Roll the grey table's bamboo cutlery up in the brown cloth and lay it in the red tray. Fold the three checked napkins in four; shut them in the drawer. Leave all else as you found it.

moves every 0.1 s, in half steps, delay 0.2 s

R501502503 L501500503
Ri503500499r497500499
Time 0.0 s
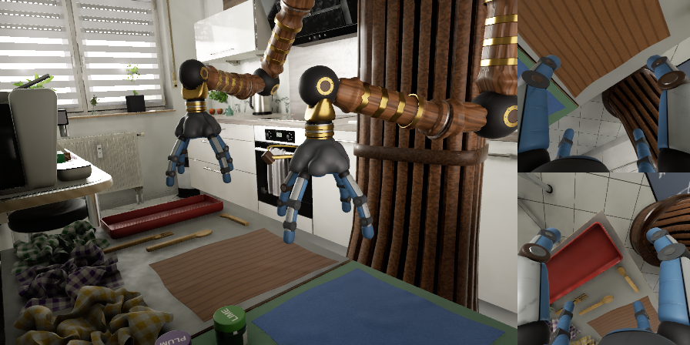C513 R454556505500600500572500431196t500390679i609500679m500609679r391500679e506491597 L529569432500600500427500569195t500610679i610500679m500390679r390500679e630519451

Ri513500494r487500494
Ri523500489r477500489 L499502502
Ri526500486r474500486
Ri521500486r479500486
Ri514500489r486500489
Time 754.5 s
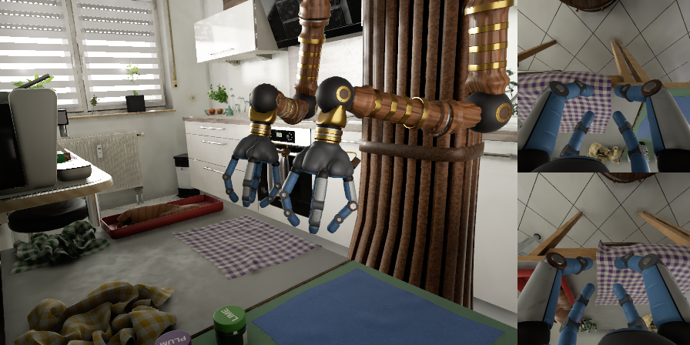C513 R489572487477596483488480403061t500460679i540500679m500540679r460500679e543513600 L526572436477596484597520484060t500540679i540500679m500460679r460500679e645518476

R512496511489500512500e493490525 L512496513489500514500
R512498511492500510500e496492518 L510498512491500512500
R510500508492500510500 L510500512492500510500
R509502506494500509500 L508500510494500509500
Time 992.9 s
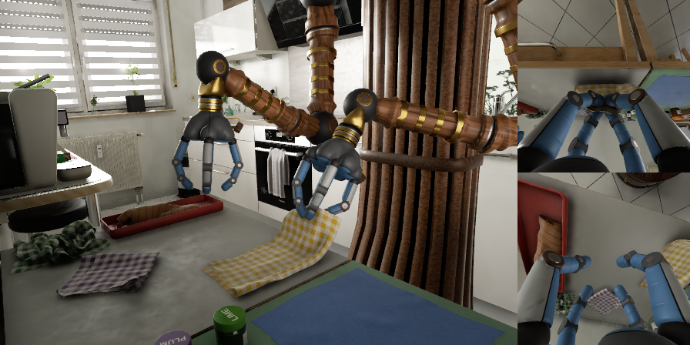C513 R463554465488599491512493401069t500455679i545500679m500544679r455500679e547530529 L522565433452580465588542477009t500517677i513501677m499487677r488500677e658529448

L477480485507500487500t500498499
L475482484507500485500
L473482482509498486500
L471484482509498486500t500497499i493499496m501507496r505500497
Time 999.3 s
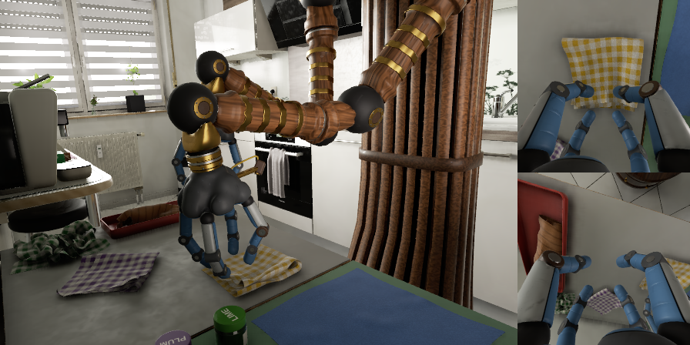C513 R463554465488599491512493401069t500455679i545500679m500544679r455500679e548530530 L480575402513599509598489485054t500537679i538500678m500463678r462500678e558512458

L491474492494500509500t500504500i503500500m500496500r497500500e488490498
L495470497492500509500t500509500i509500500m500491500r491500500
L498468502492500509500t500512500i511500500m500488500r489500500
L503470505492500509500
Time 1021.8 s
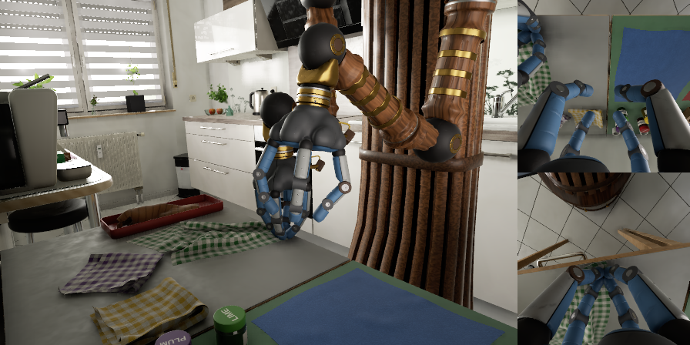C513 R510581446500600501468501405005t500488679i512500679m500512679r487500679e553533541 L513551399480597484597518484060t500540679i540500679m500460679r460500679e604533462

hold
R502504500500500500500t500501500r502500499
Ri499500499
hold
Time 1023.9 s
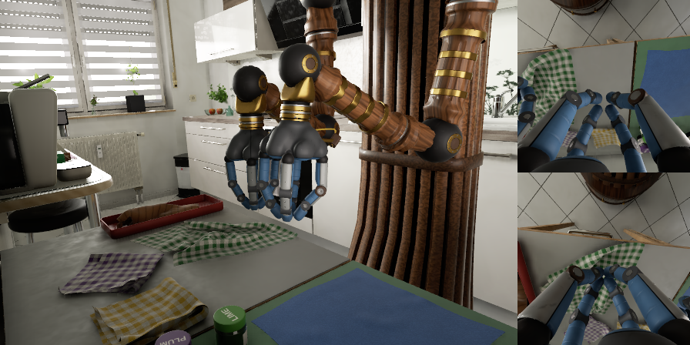C513 R491565459498600498499498400006t500487679i513500680m500513679r487500680e551533541 L510559420489599493597509475016t500519679i517500679m500483679r483500679e606534464

R458500532499482504500 L490520547503504495500t500498499i496500498m500504498r504500498
R459500530499480504500 L490520547503506495500t500495497i491500495m500509495r509500495
R457502530502480502500 L489522551503506497500t500498500i499500500m500501500r501500500
R457502528502478502500 L488522555503504497500r500499500
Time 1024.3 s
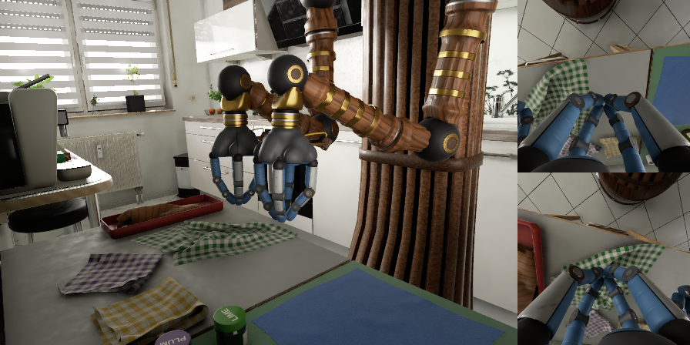C513 R481564466496600497512497401006t500487679i513500680m500513679r487500680e550533542 L508564430493600495596505472007t500514679i512500679m500487679r487500679e605533466

R458502526500478502500 L489524553503504495500
R462502523499478504500 L488524548503506495500m500501499
R470502518501478504500 L490528539505506495500
R479502514502482502500 L494532527505504497500
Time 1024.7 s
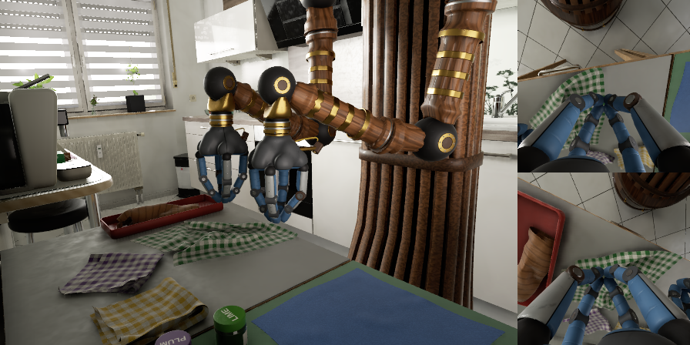C513 R471564471496600497529498404006t500487679i513500680m500513679r487500680e548533540 L506568441497600498595502468006t500513679i512500680m500487680r487500679e604533467

R489504506500488502500 L497534516502502498500
R495506503500492502500 L500532508
R499508504500494500500 L501526504
L501520504
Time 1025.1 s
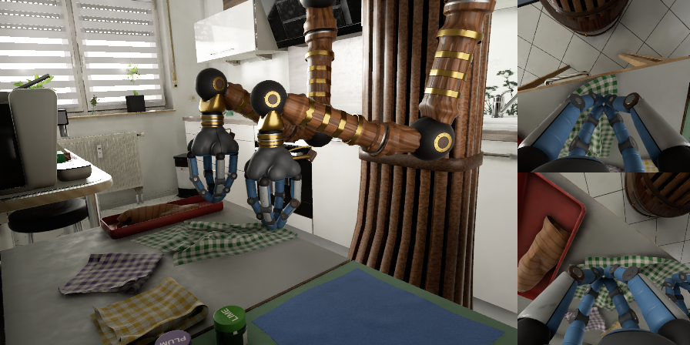C513 R466564474495600496543499410006t500487679i513500680m500513679r487500680e546532539 L504576448500600500594500465006t500513679i512500680m500487680r487500679e604533468

R501504504
hold
hold
R502502502498500502500t500499499i500500499m500500499r500500499
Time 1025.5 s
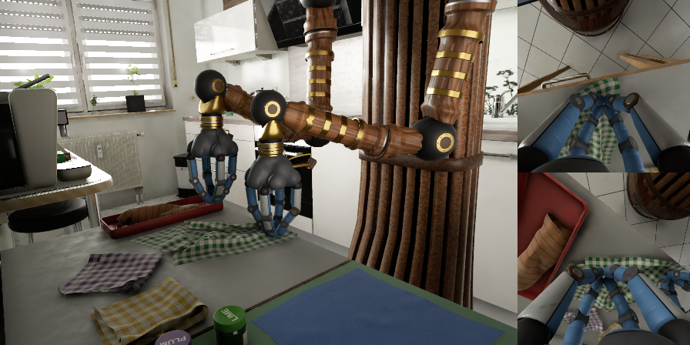C513 R466565474495600496544499410006t500487679i513500680m500513679r487500680e546532539 L504579448500600500594500465006t500513679i512500680m500487680r487500679e605533468

R500502502495500503500t500494499i506500499m500506499r494500499
R499504504491500502500t500487501i512500500m500512500r489500500
R497504503487500501500t500487500i514500500m500514500r486500500
R497506503485500503500t500491500
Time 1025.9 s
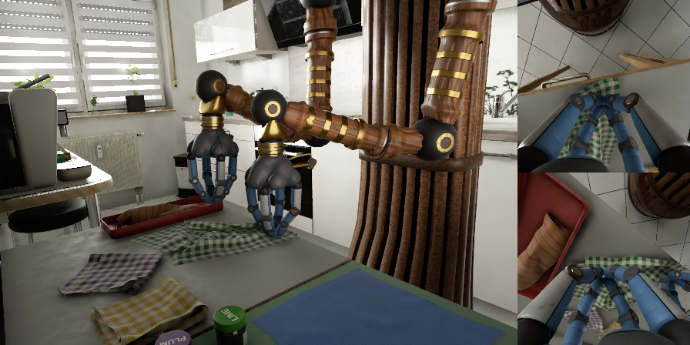C513 R465565474494600494545497411012t500484678i515500678m500515678r485500678e546533542 L504579448500600500594500465006t500513679i512500680m500487680r487500679e605533467

R497508503485500503500
R495510503485500503500
R495510503483500503500
R497512503483500505500
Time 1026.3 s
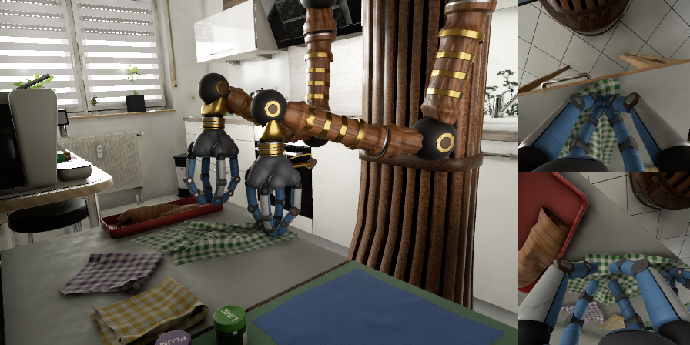C513 R465566474492599485545490411035t500473679i527500679m500527678r473500679e546534548 L504579448500600500594500465006t500513679i512500680m500487680r487500679e605533467

R497514503485498505500
R497514503485498503500 L502502502
R498514502483500503500
R498516502483500505500
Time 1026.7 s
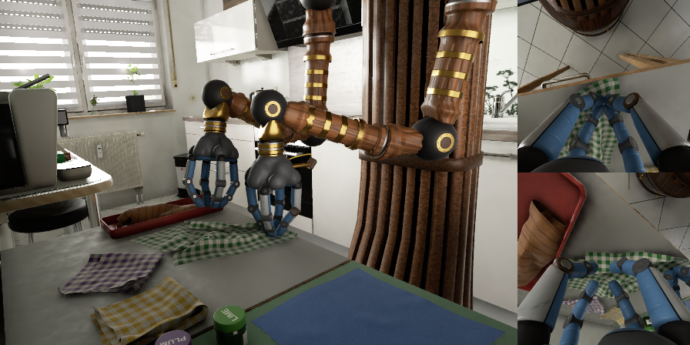C513 R463568473489596474546481413036t500472679i528500679m500528678r472500679e546535559 L504579448500600500594500465006t500513679i512500680m500487680r487500679e605533467

R497518503485500505500
R500520502485500503500e494498529
R500522502487500503500
R500524502489500504500
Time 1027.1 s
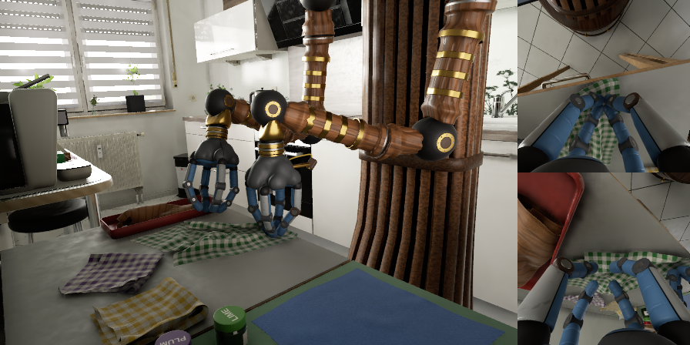C513 R463572472487592463547473416036t500472679i528500679m500528678r472500679e545535570 L504580448500600500594500465006t500513679i512500680m500487680r487500679e605533467

R498522502489500504500
R500516502491500504500
R501512504493500503500
hold
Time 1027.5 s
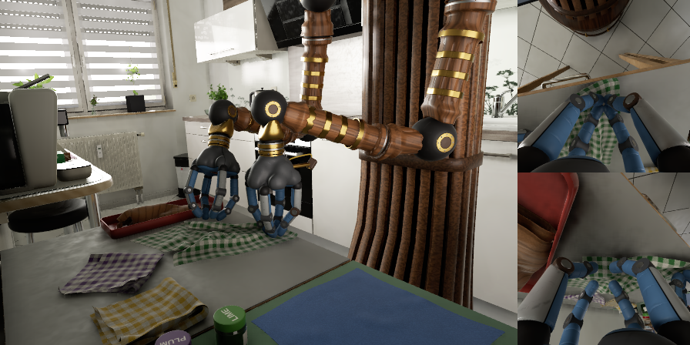C513 R462577471484588454547466419036t500472679i528500679m500528678r472500679e544533582 L504580448500600500594500465006t500513679i512500680m500487680r487500679e605533467

hold
R499502504
hold
hold
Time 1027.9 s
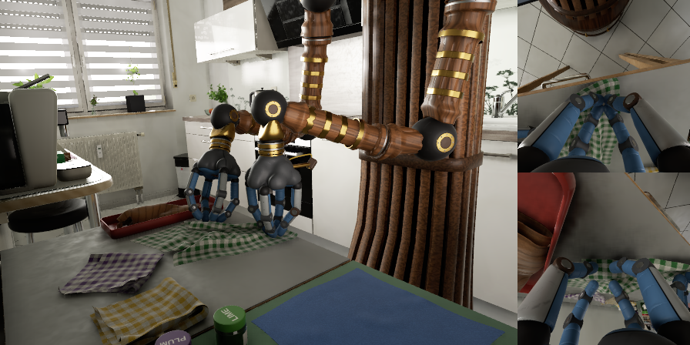C513 R462577471484587453548465419036t500472679i528500679m500528678r472500679e544533583 L504580448500600500594500465006t500513679i512500680m500487680r487500679e605533467

hold
R502502502 L500502502
R501506504 L500508502
R501508504 L502510502
R501508504 L502512502
R501508504 L502510502
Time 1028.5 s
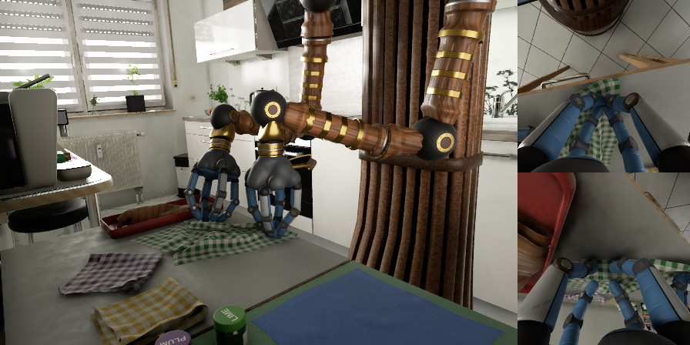C513 R462578472484587453548465419036t500472679i528500679m500528678r472500679e544533583 L504580448500600500594500465006t500513679i512500680m500487680r487500679e605533467

L502510502
R500506502 Lm501501500
hold
Rt500498501 L502508502
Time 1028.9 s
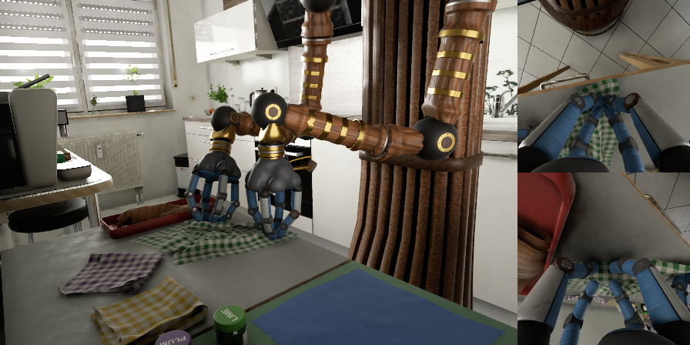C513 R462579472484587453548465419034t500474678i527500679m500528678r472500679e544533584 L504581448500600500594501465004t500512679i511500679m500488679r488500679e605533467

R502504502 L502506502
R503504503 Lr501501500
R505504505500502500500t500497502 Li500500499m501501499
R508504510500506500500i501499501
R512506513498508500500t500496502 L504506501m500501499
R516508512498510498500 L506506499498498500500t500499500
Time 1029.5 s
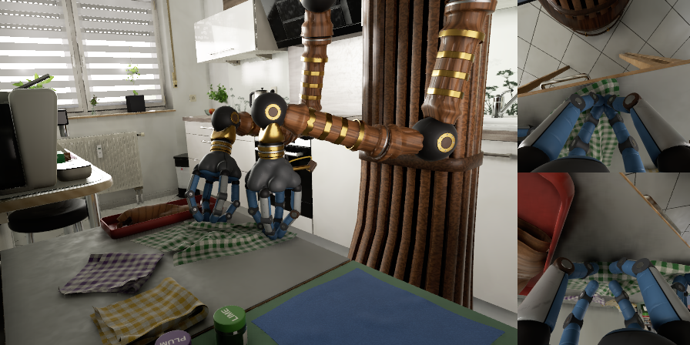C513 R463579472483587453547465419034t500474678i527500678m500528678r472500679e544533585 L504581448500600500594501465004t500512679i512500679m500488679r488500679e605533467

R519510514500512498500t500495502 L507506497i499500500m500502499
R522510513500512500500i503499501 L509506498500498500500
R520512512500512498500t500494502 L509506498
R520514512500512498500t500493503 L509506496500498498500i499501500
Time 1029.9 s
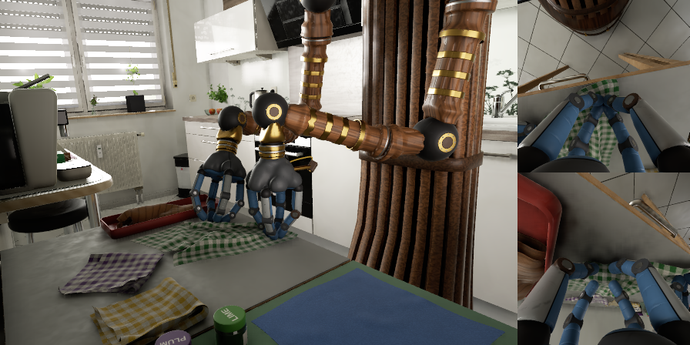C513 R465579474480586454541465416033t500475678i526500678m500528678r472500679e545532590 L505581447500600500594500466004t500511679i513499679m501487679r488500679e606533467

R522514511500512498500t500492503i505499502 L509506496m499503499
R522514511500512498500t500491504 L511506496498498500500t500500499r501501499
R520514510500512498500t500490505i506499503 L511506494498496500500i498501499
R522514511498512498500t500489505i507499503 L513506495r501501499
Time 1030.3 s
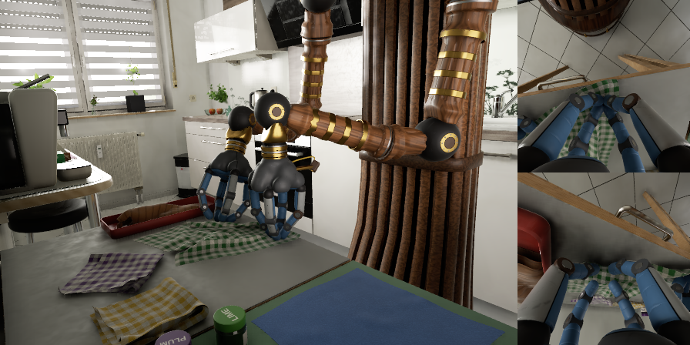C513 R470580476475586456532465412032t500476677i525500677m500528678r472500679e546530595 L506581446500600500595500467004t500511679i513499679m500487679r488500679e607534467

R523516509498512498500t500488505i507499503 L514506493500496500500t500499500m500503499
R523518507500512498500i508499503 L516506493500494500500t500499500i499501499
R525518505500512498500t500487505 L516506491500494498500
R528518504501512496500t500486506i509498504 L518506492498494498500
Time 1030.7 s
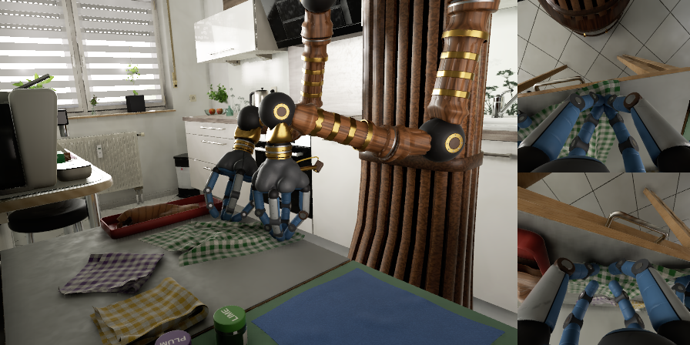C513 R473579477471586458525464410032t500476677i525501678m500528678r472500679e548529598 L509581445499600500595500470004t500512679i512500679m500488679r488500679e609534466

R526518503501514496500t500486506 L519506490498494500500r502501500
R526518501500514498500t500485506i509498504 L521506490500496500500i499500500
R528518502500512498500t500485506i510497503 L521506490500496498500r502500499
R528518502499512496500t500484506i510497503 L521506488500494498500
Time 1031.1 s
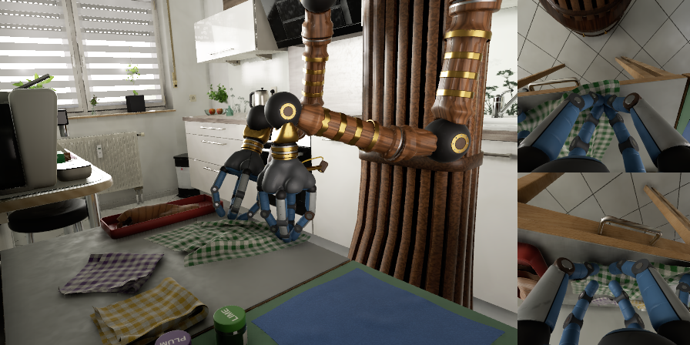C513 R478579478467586462515465408033t500475678i526501678m500528678r472500679e550529599 L512581442499600499597500474004t500512679i513500679m500489679r488500679e613535465

R527518500499512496500 L521504488500494500500m499502498
R527520500500512498500i509498504 L521504488500494500500r502500499
R529520500500512498500t500485506 L521504488498494498500
R529518498499512496500t500485506 L519504486498494498500m500501500r503501499
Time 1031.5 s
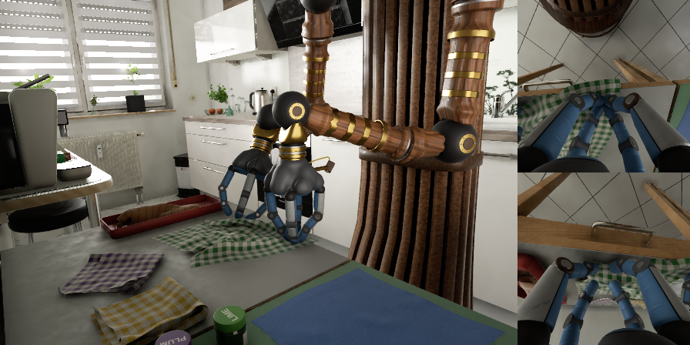C513 R482579477464586464508465407035t500473678i528500678m500528678r472500679e551529599 L516581440500600500597500478004t500512679i513500679m500488679r488500679e616535464

R528518496499512496500 L519504486500494500500i498500500
R526520495498510498500t500485505 L521504488500496500500t500499500m500501500
R526518495498510498500 L521504488500496500500i498501499
R523518497499508496500 L517506489500496500500
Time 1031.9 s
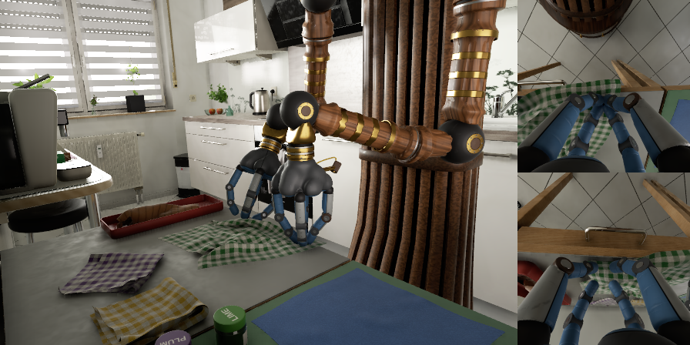C513 R487579477461586468499465406036t500472679i528500679m500528678r472500679e552530598 L520581437500600500598500482005t500512679i512500679m500487679r488500679e619535463

R517518497498506498500t500487505 L512506492
R513518499 L507504495498498498500m500502499
Ri507499503
Rt500488505
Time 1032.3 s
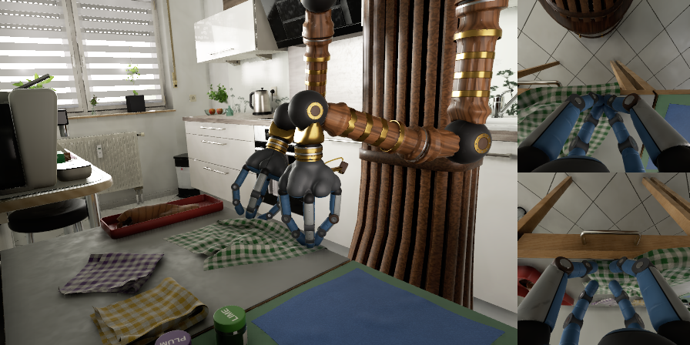C513 R490579476459586470494465406037t500471679i528499679m500528678r472500679e552530597 L524581434500600500599500484005t500512679i512500679m500487679r488500679e622535462

Rt500489505 Lt500499499
hold
Rt500489504 Li498501498r503500498
Rt500489504i507499502 L502504502t500499499m499502499
Rt500490504 Li498501499
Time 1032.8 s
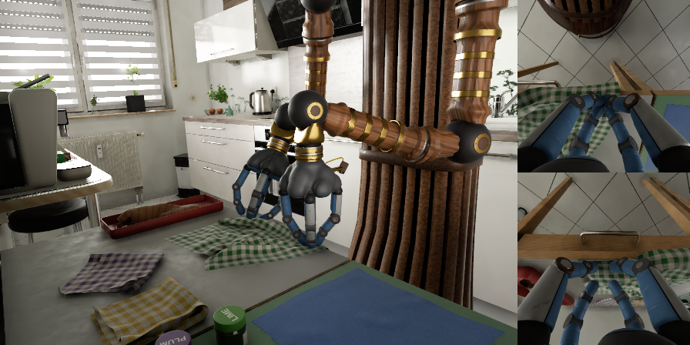C513 R490579476459586471494465406036t500472679i528500679m500528678r472500679e552530597 L524581434500600500599499485005t500512679i512500679m500488679r488500679e622535463

Rt500490504i506500502 Li499500500m499502499r501500499
Lr501500500
Lt500498499r501500500
R502502500498500500500t500491503 Lt500499500r501500500
R504504501498500498500 Lm500503499
R504504501497502495500
R504496501497502495500t500495502i502500501
R498490500t500496502
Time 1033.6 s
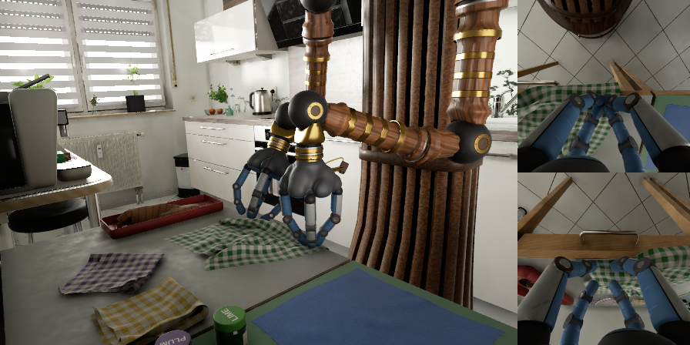C513 R491578475459586471494465406039t500469680i531500680m500528678r472500679e552530596 L524581434501600500599499485005t500512679i512500679m500488679r488500679e622535463

R493490496t500500501i497500499
R486494491498500498500t500506498i495500498 Li498500499r501500499
R478496487t500507497 Lm499503498
R478498487 Lt500498499i499500499
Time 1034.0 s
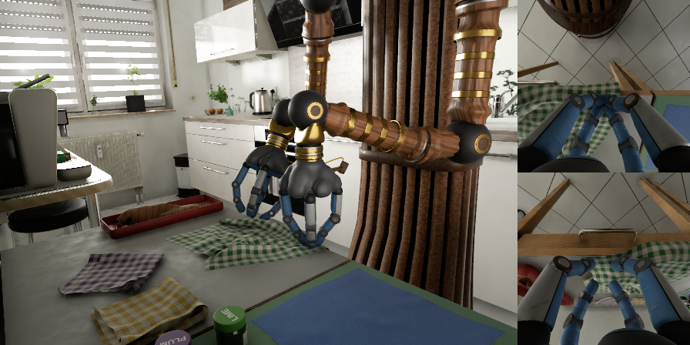C513 R490576475461587470493465407043t500465682i533500681m500528678r472500679e552531595 L524581434501600500599499485005t500512679i513500679m500488679r488500679e622535463

R484502490
R489508494 Li499500500m500501500
R493516496 Lm501500500
R496520499
